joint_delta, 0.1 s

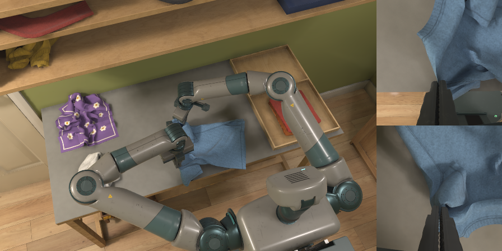R joints 115 -8 -111 74 -65 71 31, 616 171 909, 13 4 -99, -69 72 -6, 4. L joints 121 55 -109 135 107 -83 85, 421 257 907, 0 0 -100, 14 -99 0, 2. Torso joints 553. Base. Camera -106 368 2191, 47 -14 -87, -30 -95 -1

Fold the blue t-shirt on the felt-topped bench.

R542552513583493506483498 L525502537488550465379499 B500500500
